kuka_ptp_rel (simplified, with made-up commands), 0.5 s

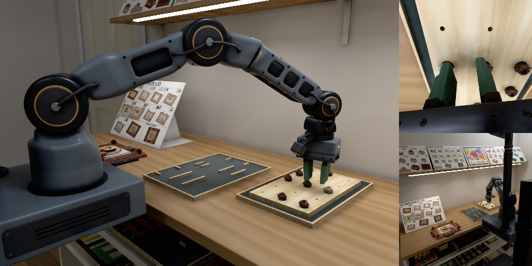R joints 28 62 59 0 58 -39, 590 -278 862, 0 1 -100, -19 98 0, 30. Torso joints 518. Base. Camera -180 -663 1165, 66 71 -22, 73 -68 -1

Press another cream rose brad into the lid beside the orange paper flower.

PTP_REL {A1 1.82, A2 4.09, A3 -7.98, A4 -0.39, A5 3.93, A6 -0.60}
